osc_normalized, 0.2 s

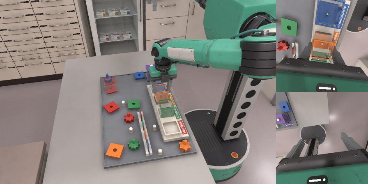R 416 -268 316, 0 0 -100, 0 -100 0, 110. L 488 211 104, 0 0 -100, -100 3 0, 55. Base. Camera 709 896 716, -12 -74 -66, -98 19 -3

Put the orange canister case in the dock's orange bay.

[0.000, 0.000, 0.000, 0.000, 0.000, 0.000, -1.00, 0.002, -0.004, -0.020, 0.003, 0.003, -0.017, 0.16, 0.000, 0.000, 0.000]
